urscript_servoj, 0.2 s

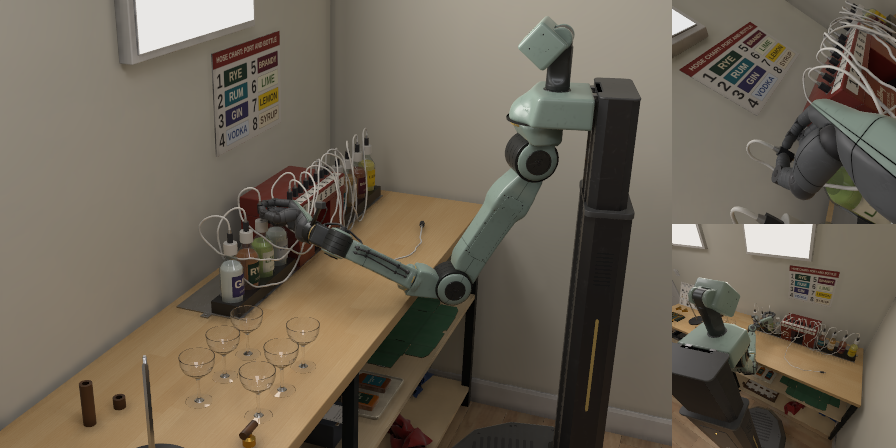R joints -18 24 96 -72 -50 151, 809 64 237, 98 13 13, 14 -99 0, 2, tips 23 41 129, 24 69 131, 8 54 75, -13 51 67. Torso joints 516. Base. Camera 155 2368 1125, 17 -91 -37, -98 -19 0
servoj([-0.3062, 0.4109, 1.6721, -1.2507, -0.8723, 2.6345])
rq_move(251)
set_thumb([0.023, 0.041, 0.129])
set_index([0.024, 0.069, 0.131])
set_middle([0.008, 0.054, 0.075])
set_ring([-0.013, 0.051, 0.067])
set_torso([0.516])
set_base([0.000, 0.000, 0.0000])

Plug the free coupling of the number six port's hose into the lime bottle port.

servoj([-0.3048, 0.4058, 1.6685, -1.2645, -0.8652, 2.6554])
rq_move(254)
set_thumb([0.023, 0.045, 0.128])
set_index([0.025, 0.064, 0.128])
set_middle([0.008, 0.054, 0.076])
set_base([0.000, 0.000, -0.0002])
